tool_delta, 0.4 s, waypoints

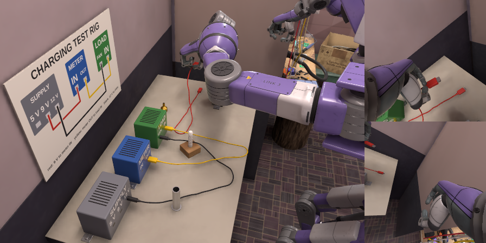R 387 539 1164, 0 100 0, -69 0 72, 9, tips 18 30 106, 18 64 108, 6 43 74, -10 40 66. L 36 588 1022, 1 100 0, 93 0 -38, 0, tips 18 -36 106, 20 -51 108, 7 -44 67, -10 -41 60. Base. Camera 732, 0 64 77, 100 0 0

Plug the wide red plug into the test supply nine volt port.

R500500500500500500501t500500500i500500500m500500500r500500499 L412473463500499483501t501496498i501504498m500500500 B500500500
